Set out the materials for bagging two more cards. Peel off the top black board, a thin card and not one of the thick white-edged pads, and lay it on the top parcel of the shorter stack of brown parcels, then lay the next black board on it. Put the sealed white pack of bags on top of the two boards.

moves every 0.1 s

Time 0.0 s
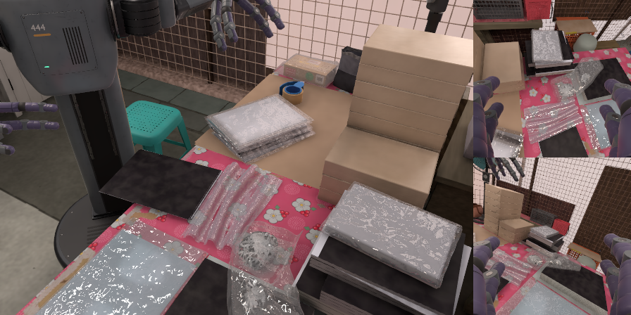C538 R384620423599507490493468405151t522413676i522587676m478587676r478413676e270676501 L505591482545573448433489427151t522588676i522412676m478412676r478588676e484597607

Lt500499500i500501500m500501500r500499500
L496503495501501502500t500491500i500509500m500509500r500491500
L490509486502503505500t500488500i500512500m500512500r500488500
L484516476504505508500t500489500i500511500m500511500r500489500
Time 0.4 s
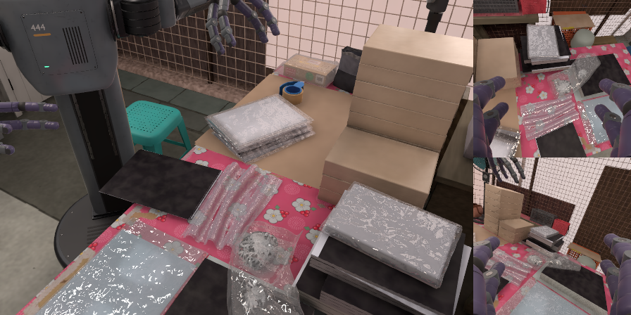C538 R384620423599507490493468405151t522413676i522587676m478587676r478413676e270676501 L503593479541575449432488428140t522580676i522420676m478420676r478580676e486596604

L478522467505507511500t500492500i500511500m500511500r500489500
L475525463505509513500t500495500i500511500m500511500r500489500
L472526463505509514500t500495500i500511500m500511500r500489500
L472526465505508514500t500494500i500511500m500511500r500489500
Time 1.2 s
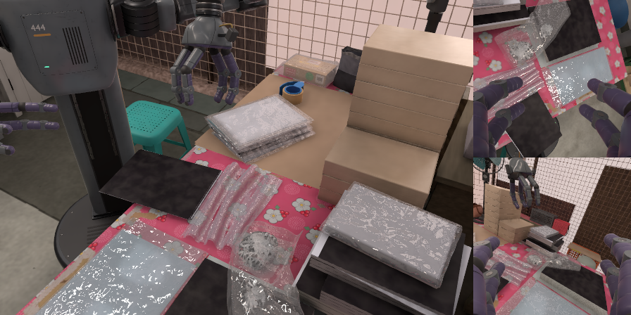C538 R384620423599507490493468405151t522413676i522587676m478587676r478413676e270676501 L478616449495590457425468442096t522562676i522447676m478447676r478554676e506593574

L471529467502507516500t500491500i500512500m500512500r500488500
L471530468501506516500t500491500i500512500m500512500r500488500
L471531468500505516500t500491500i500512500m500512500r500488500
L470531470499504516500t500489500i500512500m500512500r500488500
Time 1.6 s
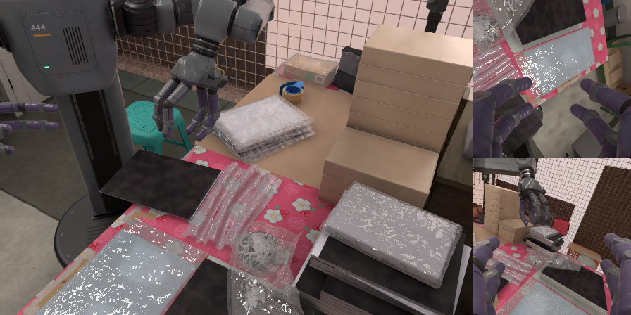C538 R384620423599507490493468405151t522413676i522587676m478587676r478413676e270676501 L462631433466586462431449448067t522549676i522462676m478462676r478538676e510597560

L470532471499503517500t500488500i500512500m500512500r500488500
L469532472497503518500t500488500i500513500m500513500r500487500
L468532473496502518500t500488500i500513500m500513500r500487500
L468533475495501517500t500487500i500506500m500506500r500494500
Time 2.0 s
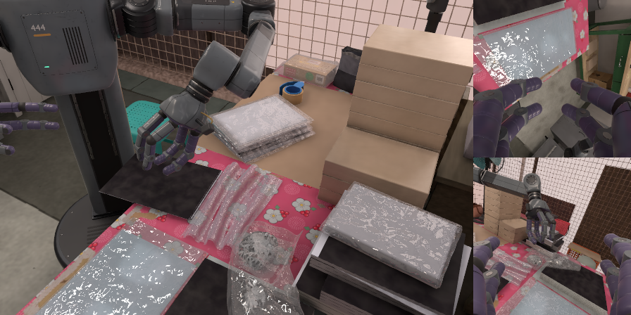C538 R384620423599507490493468405151t522413676i522587676m478587676r478413676e270676501 L447645421443573462445432452038t522534676i522477676m478477676r478523676e512603550

L466533476495500518500t500487500i500505500m500505500r500494500
L465533478494497518500t500488500e499515485
L465535479493495517500t500494497i500512496m500512496r500487496
L466536482493492516500t500496500i500501500m500501500r500499500
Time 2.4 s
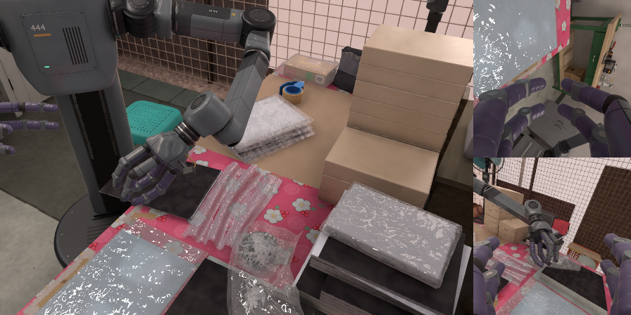C538 R384620423599507490493468405151t522413676i522587676m478587676r478413676e270676501 L431660411428552455467416456018t522521675i522484675m478484675r478515675e511611542

L466538485494490515500t500498500i500499500m500499500
L465539489495488512500
L463539493496486510500
L467534499498485508500r500501500
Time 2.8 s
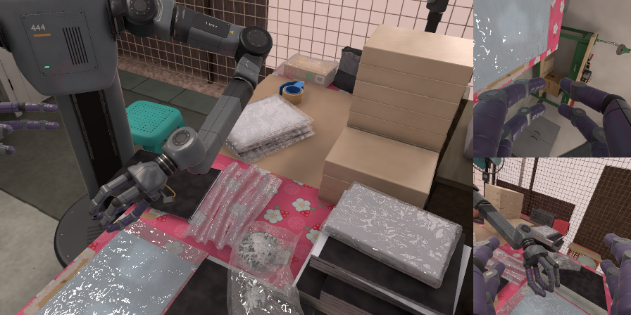C538 R384620423599507490493468405151t522413676i522587676m478587676r478413676e270676501 L417674406428538442488410457019t522519676i522481676m478481676r478519676e508624538

L474528505499486505500
L477523509499487502500
L480521513500487500500
L485520519501487499500
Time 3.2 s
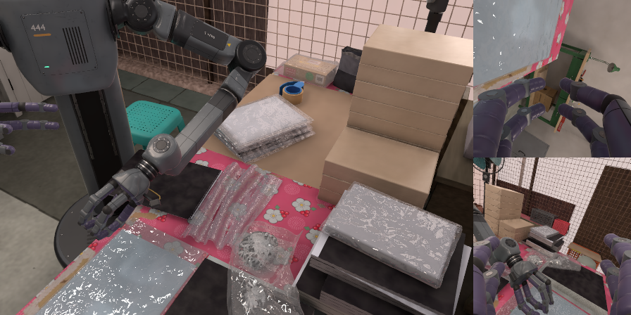C538 R384620423599507490493468405151t522413676i522587676m478587676r478413676e270676501 L406687410441535427501410456020t522519676i522480676m478480676r478519676e504636542

L488520524500486497500
L492520531500485494500e490515526
L497518539499485492500e494506527
L503515545498485491500
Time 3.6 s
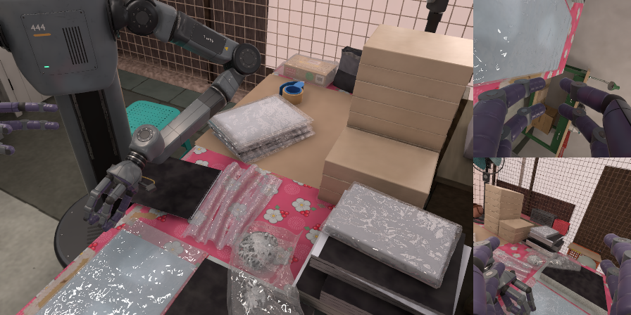C538 R384620423599507490493468405151t522413676i522587676m478587676r478413676e270676501 L404696425461539416503410457020t522519676i522480676m478480676r478519676e500642553

L507513550498485490500
L508509552497487491500
Rt500501500i500499500m500499500r500501500 L509506553496488492500
R503506504501500502500t500509500i500491500m500491500r500509500 L509503553496489493500
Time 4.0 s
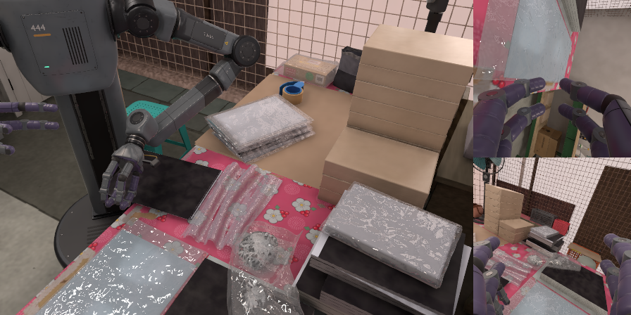C538 R384620423599507490493468405151t522413676i522587676m478587676r478414676e270676501 L408699447484539409499408460020t522519676i522480676m478480676r478519676e500638565

R507514509504499505500t500512500i500488500m500488500r500512500 L509502553497490494500
R513524515507499509500t500511500i500489500m500489500r500511500 L510502553497491495500
R518534521509498513500t500508499i500490499m500490499r500510499 L509501553496492497500
R521539524510497515500t500505500i500489500m500489500r500511500 L508501553497493498500
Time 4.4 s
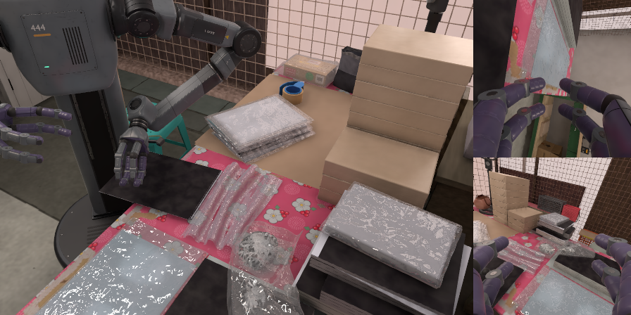C538 R390633431597523494499479402125t522427676i522571676m478571676r478429676e265673500 L413700471498536407499407464020t522519676i522480676m478480676r478519676e501630571

R521540525510497515500t500505500i500489500m500489500r500511500e490491488 L508501553497494498500
R521540525511498515500t500506500i500488500m500488500r500512500e495494487 L508501553497494499500
R521540526511499515500t500508500i500489500m500489500r500511500e498496483 L507502554497494499500
R521540526511499515500t500508500i500489500m500489500r500511500e503499481 L506502554498495499500
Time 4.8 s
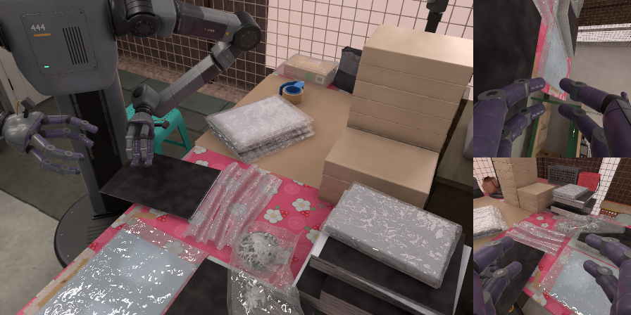C538 R400652443590545502505495400103t522435676i522558676m478558676r478442676e262671495 L416700495507533406501405467020t522519676i522480676m478480676r478519676e501625575

R521539526512500514500t500508500i500488500m500488500r500512500e509502481 L505503554498495500500
R522539526512501514500t500509500i500488500m500488500r500512500e515505484 L505503553498495501500
R522539527511502514500t500509500i500488500m500488500r500512500e520508487 L504503553499496500500
R521538527510503514500t500509500i500495500m500495500r500505500e522510491 L504503554500496500500
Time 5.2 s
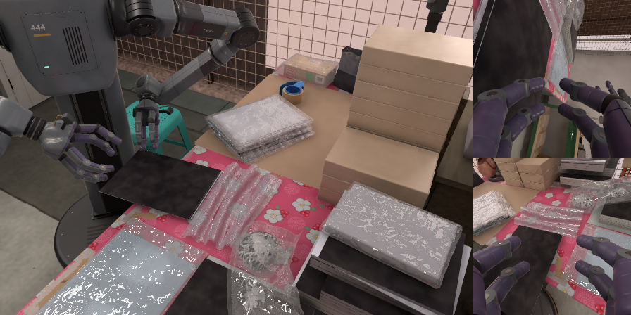C538 R409670455579561509501514401079t522446676i522544676m478544676r478456676e268673489 L418701518513531406503405469020t522519676i522480676m478480676r478519676e500624579

R521538528510505514500t500509500i500495500m500495500r500505500e524511494 L503503554500496500500
R521538528509506513500t500511500i500496500m500496500r500504500e525512499 L502503554499497500500
R521539528508507512500t500501500i500498500m500498500r500502500e525513505 L502503554499497500500
R521539527509507510500t500507499i500486498m500486498r500514498e524512510 L502510549498496500500
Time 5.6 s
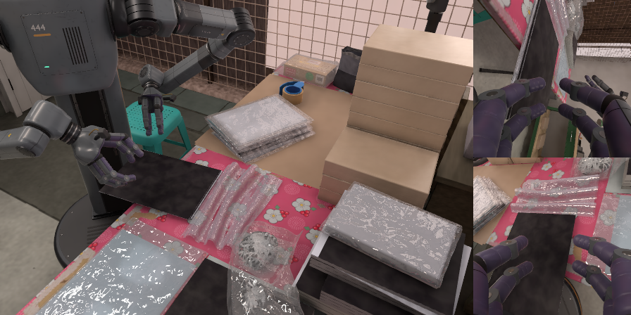C538 R418688467567574512487526404067t522454676i522541676m478541676r478459676e278678489 L419702542517531406506405470020t522519676i522480676m478480676r478519676e497625584

R520538526509506508500t500504500i500499500m500499500r500501500e521511513 L500521540497495499500
R516537520507504505500t500510499i500489498m500489498r500511498e514508513 L499533524495494498500
R509534512504502503500t500503501i500505501m500505501r500495501e505505511 L498541507493494498500
R504530505502501501500t500501500 L497540496493495498500
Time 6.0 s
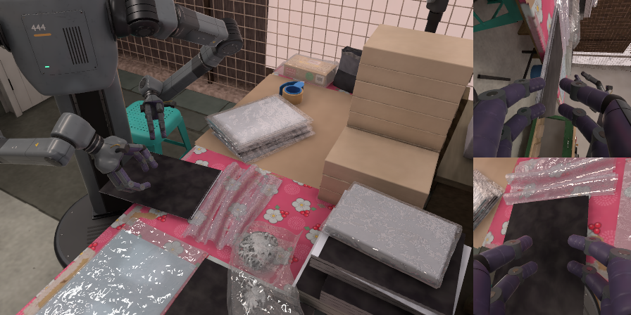C538 R424704475562577515480534408054t522462676i522535675m478535675r478465675e285682494 L419716551526521406505402480020t522519676i522480676m478480676r478519676e486637592

R501525502 L497532494495496499500
R500516500t500499500r500497500 L499520496498498499500
R499507500 L500508498
hold
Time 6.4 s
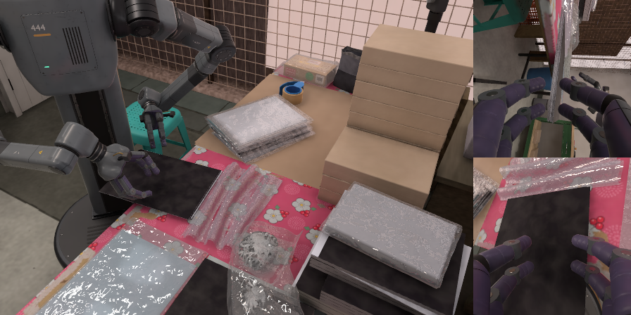C538 R424710475562577515480534408059t522461676i522539676m478539676r478461676e283682495 L419723549528517406505401484020t522519676i522480676m478480676r478519676e479644594

hold
L500500500
R500501500
R500504500
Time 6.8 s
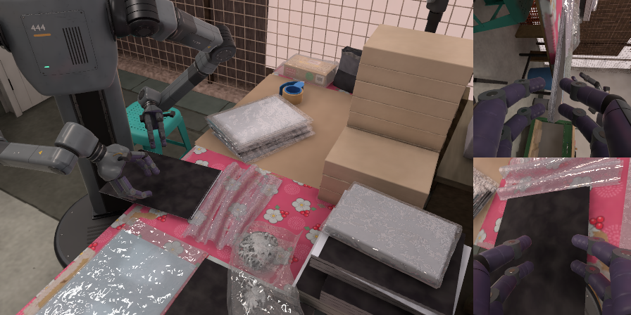C538 R424710475562577515480534408059t522460676i522539676m478539676r478461676e283682495 L419723549528518406505402483020t522519676i522480676m478480676r478519676e479644594

R500505500
R500505500
R500506500
R500506500
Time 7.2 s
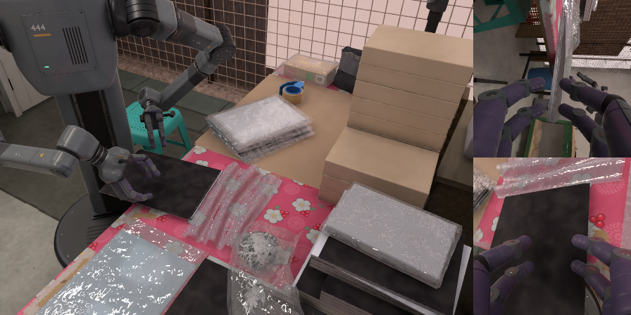C538 R424713475562577515480534408059t522460676i522539676m478539676r478461676e283682496 L419723549528518406505402483020t522519676i522480676m478480676r478519676e480644594

R500505500
R500505500
R500506500m500501500
R500508500e501501505
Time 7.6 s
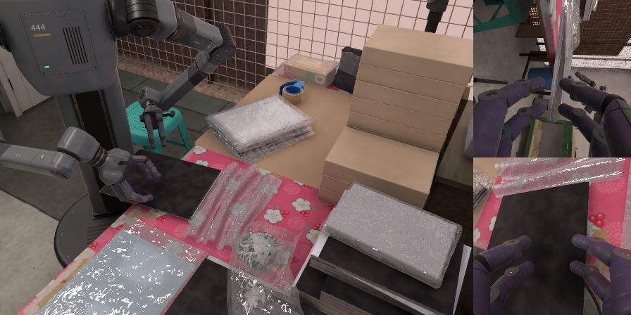C538 R424714475562577515480534408059t522460676i522539676m478537675r478461676e283681496 L418723549528518406505402483020t522519676i522480676m478480676r478519676e480644594

R500499500m500503501
Rm500505502
Rm500504501
hold
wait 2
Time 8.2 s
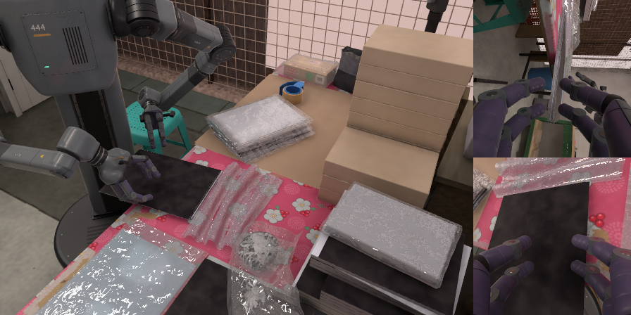C538 R424714475562577515480534408059t522460676i522539676m478539676r478461676e283682496 L419723549528518406505402483020t522519676i522480676m478480676r478519676e480644594

R498493498
R497487495
R494495486m500501500
R491508479m500499500
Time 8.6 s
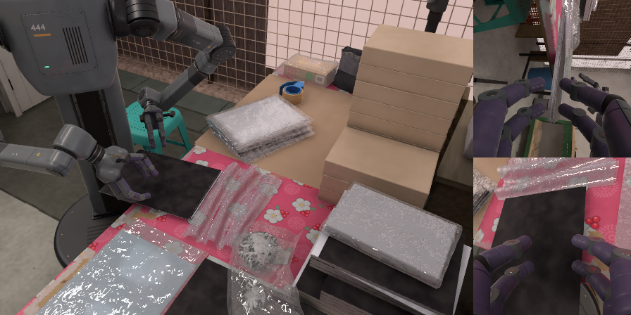C538 R422711472562577515480534408059t522460676i522539676m478541676r478461676e282681494 L419723549528518406505402483020t522519676i522480676m478480676r478519676e480644594

R493510483
R497505493
R500502501
R502500505
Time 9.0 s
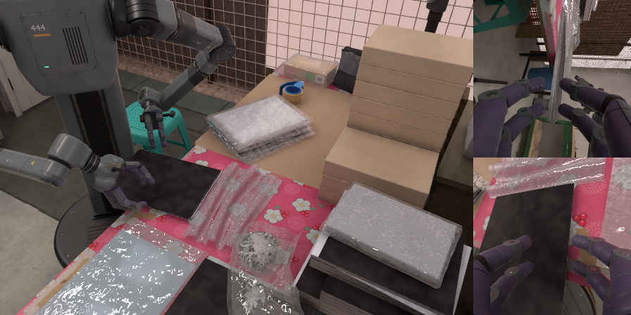C538 R421714468562577515480534408059t522460676i522539676m478540676r478461676e281680493 L419723549528518406505402483020t522519676i522480676m478480676r478519676e480644594

R502499505
hold
R500500500
hold
R501500501
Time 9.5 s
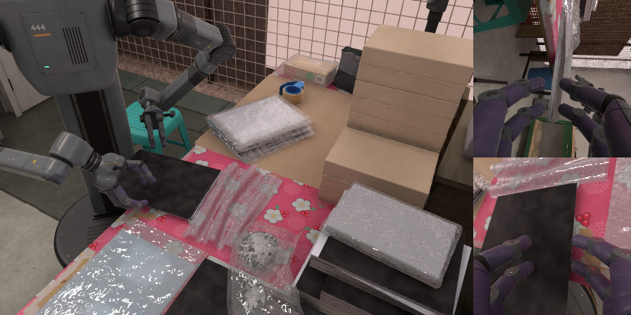C538 R421714469562577515480534408059t522460676i522539676m478540676r478461676e281680494 L419723549528518406505402483020t522519676i522480676m478480676r478519676e480644594

R503500505
R505500509
R506500512
R507500513
